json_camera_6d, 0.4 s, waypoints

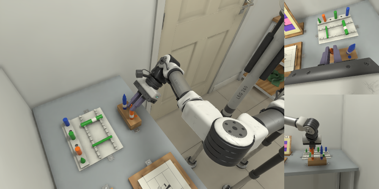R -42 49 759, -65 72 25, -53 -66 53, 12. Base. Camera 739, 5 -65 -76
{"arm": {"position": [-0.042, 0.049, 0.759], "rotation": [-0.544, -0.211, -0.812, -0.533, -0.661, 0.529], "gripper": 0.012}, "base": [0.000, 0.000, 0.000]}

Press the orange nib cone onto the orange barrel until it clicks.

{"arm": {"position": [-0.042, 0.055, 0.766], "rotation": [-0.549, -0.204, -0.810, -0.532, -0.662, 0.527], "gripper": 0.000}, "base": [0.000, 0.000, 0.000]}
